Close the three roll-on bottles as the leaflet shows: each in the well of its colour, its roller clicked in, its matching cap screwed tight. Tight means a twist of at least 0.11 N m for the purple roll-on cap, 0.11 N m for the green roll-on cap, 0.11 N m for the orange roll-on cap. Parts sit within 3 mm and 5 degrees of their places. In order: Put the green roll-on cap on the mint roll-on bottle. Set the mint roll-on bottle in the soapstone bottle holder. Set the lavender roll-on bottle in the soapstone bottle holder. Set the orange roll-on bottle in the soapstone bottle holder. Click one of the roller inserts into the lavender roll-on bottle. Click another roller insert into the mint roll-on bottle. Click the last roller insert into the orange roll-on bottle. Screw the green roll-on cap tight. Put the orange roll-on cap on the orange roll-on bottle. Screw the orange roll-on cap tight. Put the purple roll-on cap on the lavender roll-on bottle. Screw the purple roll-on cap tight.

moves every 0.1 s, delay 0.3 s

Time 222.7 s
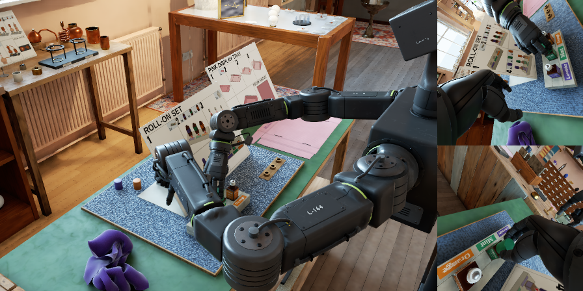C531 R502675476500600499477499403020t512521605i520554606m505554606r492533555l482533550e575627522 L470655448478598499505500400027t512488604i512433605m505463562r492466555l482467550e515615361

R502499500t501515495i499492497m499491496r500500498l501500498
Ri499493498r500500498
Rt501516495m499492497r500500498l500500498
Rr500500498l500500498
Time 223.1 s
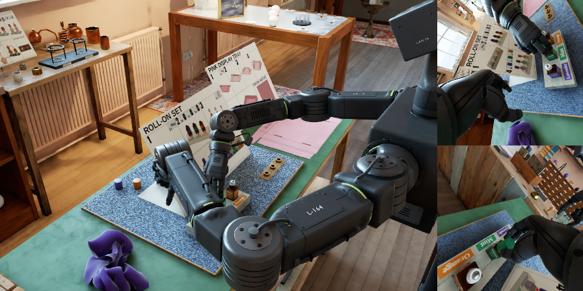C531 R502675476500600500477500403018t513524604i520554605m506555605r492534553l482533548e575627522 L470655448478598499505500400027t512488604i512433605m505463562r492466555l482467550e515615361

hold
R502499500500502500500r500500498l500500498
R502499500500507500500
R502499500500513500500
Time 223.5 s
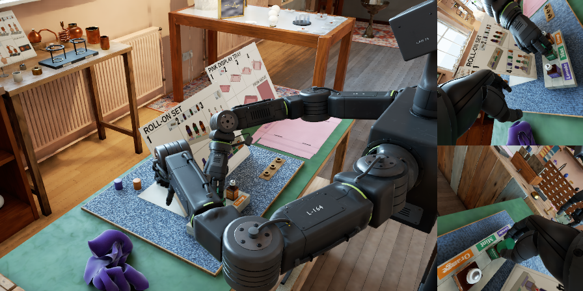C531 R502675476500600500477500403018t513524604i520554605m505555605r492533550l483533545e575627522 L470655448478598499505500400027t512488604i512433605m505463562r492466555l482467550e515615361

R502499501500520500500
R502499501500525500500t500516495r499501499l500501499e508492517
R502499500500528500500
R502499500500528500500t501518495i499492498m500491497
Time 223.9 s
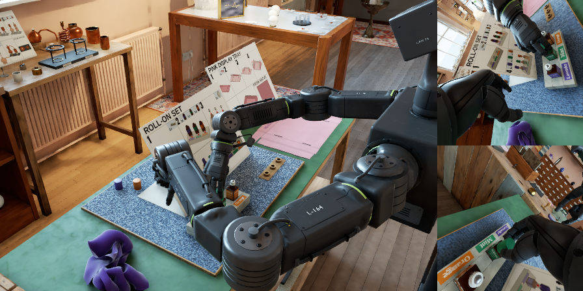C531 R502675476500600500468500405018t513524604i520554605m505555605r492533548l482533544e576627524 L470655448478598499505500400027t512488604i512433605m505463562r492466555l482467550e515615361

R502499500500528500500t502520493i499491497m500489496r500501499l500501500
R502499500500528500500
R502499500499528501500t504516495i499494498m500491496
R501499500499529501500r500501500
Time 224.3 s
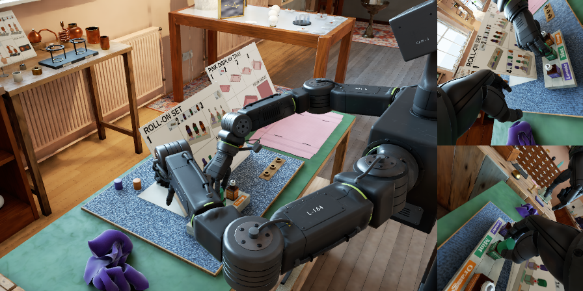C531 R502675476500600500439500421018t510524604i520553605m505556606r491534548l482534543e579623530 L470655448478598499505500400027t512488604i512433605m505463562r492466555l482467550e515615361

R501499501500529500500t507516495m500490496
R501499500500529500500
R501499500500529500500t508517495i498494498e495490494
R502499500500527500500t509519494i498493498m499488496
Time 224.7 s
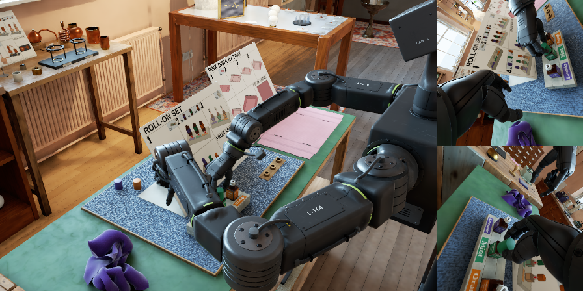C531 R502675476500600500415500447017t508524604i521553605m505556605r492535547l482535543e580618533 L470655448478598499505500400027t512488604i512433605m505463562r492466555l482467550e515615361

R501499500500521500500t510522492i498491497m499487495
R501499500500495500500
Rt511522492
Ri497492497
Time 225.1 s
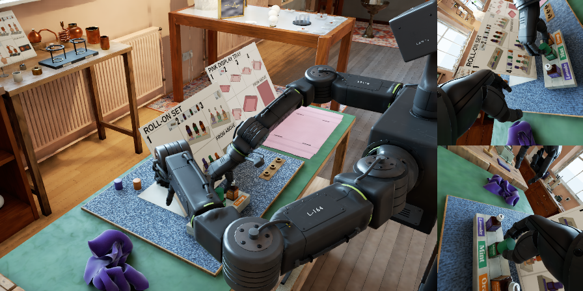C531 R502675476500600500403500477017t508525604i521553605m505556606r492536547l482535543e579614532 L470655448478598499505500400027t512488604i512433605m505463562r492466555l482467550e515615361

Ri497491497
hold
Rt506515496i499494498m500492497
Rt502504499i500498499m500498499
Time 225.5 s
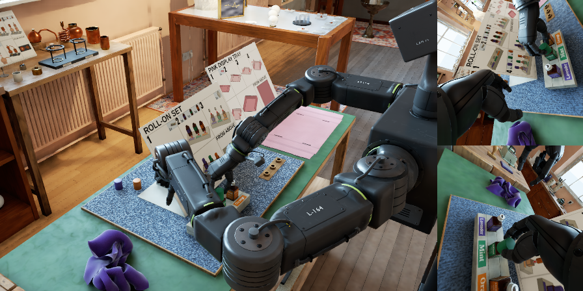C531 R502675476500600500405500469017t510525604i521553605m505555605r492536547l482535543e579614532 L470655448478598499505500400027t512488604i512433605m505463562r492466555l482467550e515615361

Rt500499500i500501500m500501500
Rt500499500i500502500m500501500
Rt501499500i500502500m500502500
Rt501498500i500503500m500503500
Rt502494500i500506500m500506500r500500501l500500501
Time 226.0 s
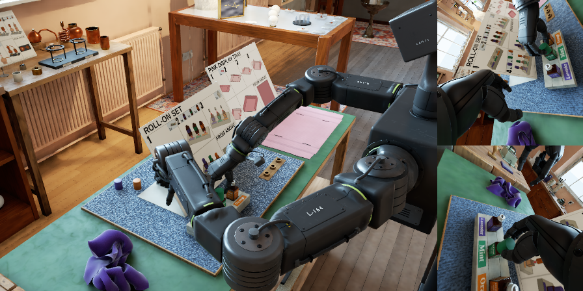C531 R502675476500600500405500469019t510523604i521554605m505556606r492536547l482535543e579614532 L470655448478598499505500400027t512488604i512433605m505463562r492466555l482467550e515615361

Ri499506500m500504500r500499504l500499503
Rr500499503
Rt501499500r500499505l500499505
Rt501500500r500499504
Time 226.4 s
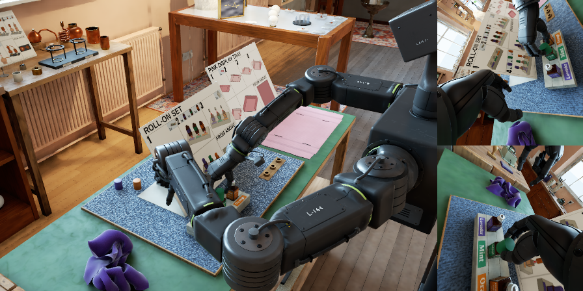C531 R502675476500600500405500470026t510520605i521558605m505560606r492536547l482535543e579614532 L470655448478598499505500400027t512488604i512433605m505463562r492466555l482467550e515615361

Rr500499504l501499503
Rr500500502
Rr500500502
Rr500500501l500500501
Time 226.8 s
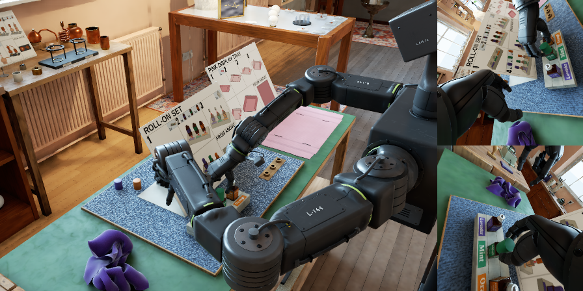C531 R502675476500600500405500470032t512517604i520562605m505562606r492534553l482533548e579614532 L470655448478598499505500400027t512488604i512433605m505463562r492466555l482467550e515615361

hold
R502500500500498500500t500497500i500503500m500503499
R502499500500493500500
R502499501500486500500m500502500
R502499501500478501500
R502500501500473501500t501505500i500497500m500497500
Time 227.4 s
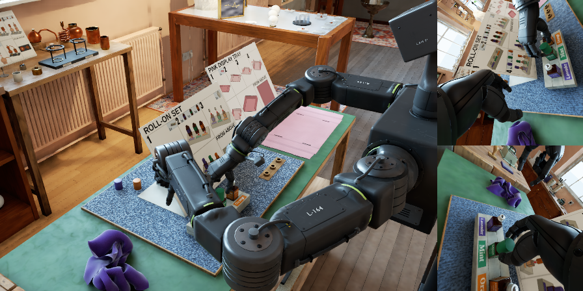C531 R502675476500600500405500468035t512516604i520563605m505563605r492534555l482533550e579614532 L470655448478598499505500400027t512488604i512433605m505463562r492466555l482467550e515615361

R501499500500472500500t501506500i500496500m500495500
R501499500499477500500m500495500
R501499500499485500500t500505500i500496500m500495500
Rt500504500i500496500m500495500
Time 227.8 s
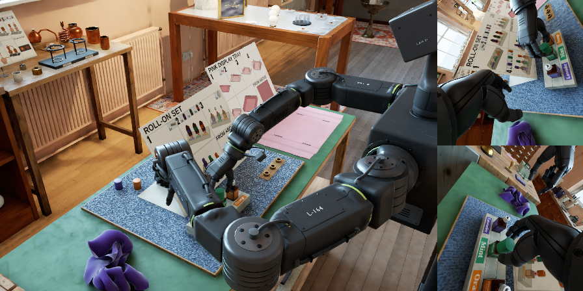C531 R502675476500600500417500445035t512516605i520564605m505563605r492534555l482533550e580616533 L470655448478598499505500400027t512488604i512433605m505463562r492466555l482467550e515615361

Rt500504500i500496500m500495500
R502499500t500504500i500496500m500495500
Rt500499500i500496500m500499500
hold
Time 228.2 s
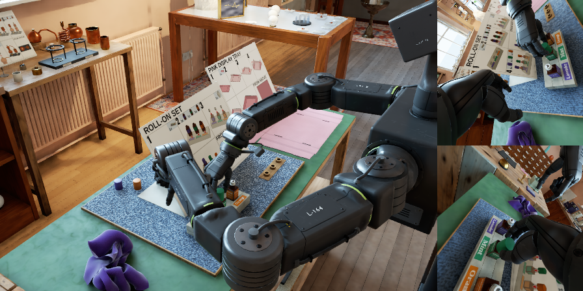C531 R502675476500600500428500431023t513521605i520559605m505557605r492534555l482533550e580620533 L470655448478598499505500400027t512488604i512433605m505463562r492466555l482467550e515615361

Rt500502499i500500501m500499499
Rt501512497i499498499m500494498r500500499l500500499
Rt501517496i499496499m500492498r500500497l501500498
Rt501514496i499495498
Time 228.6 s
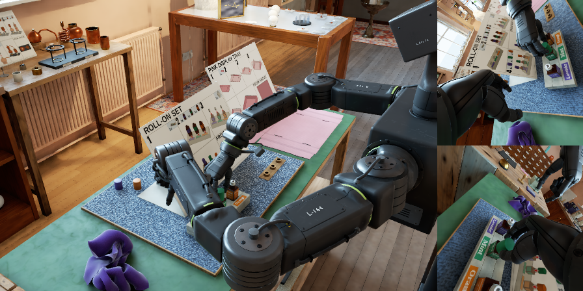C531 R502675476500600500428500431022t513520605i520555605m505556605r492534555l482533550e580620533 L470655448478598499505500400027t512488604i512433605m505463562r492466555l482467550e515615361

Rt501515496i499493498m499492497l501500498
Rt502515495m499491496r500500498l500500498
Rt502516495r500500498
R502499500500502500500t502517495i499493498r500500498l500500498
R502499500500507500500t502518494i499492497m500490496r500500498
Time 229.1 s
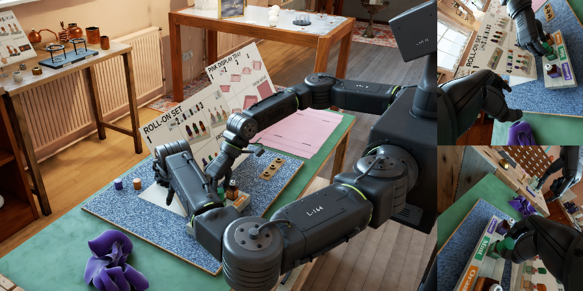C531 R502675476500600500428500431019t513524604i520555605m505555606r492534553l483533548e580620533 L470655448478598499505500400027t512488604i512433605m505463562r492466555l482467550e515615361

R501499500500512500500t502520493i499491497r500500498l500501498
R501499500500516500500m500489495r500500498e498487499
R501499500500517501500t504521493r500501498l500501498
R502499500500516501500
R502499500500516500500t506522493m499488495
